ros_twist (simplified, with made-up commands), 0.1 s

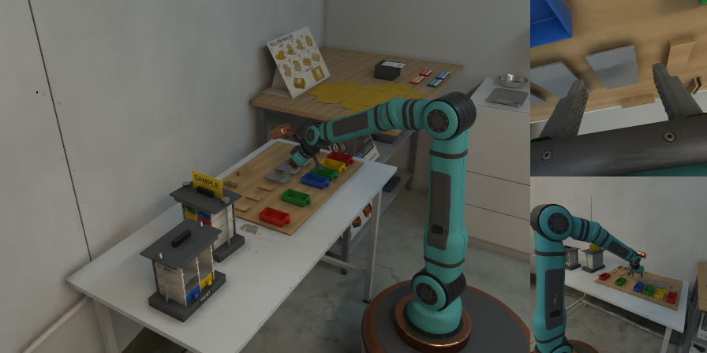R 628 -387 73, 53 -21 -82, 37 93 0, 68. Base. Camera 350 1400 1045, 18 -86 -48, -98 -20 -2

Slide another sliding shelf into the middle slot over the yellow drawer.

twist: {linear: {x: 0.009, y: -0.006, z: -0.036}, angular: {x: 0.00, y: 0.00, z: 0.00}}
gripper: {position: 0.068}
cmd_vel: {linear: {x: 0.000, y: 0.000}, angular: {z: 0.00}}
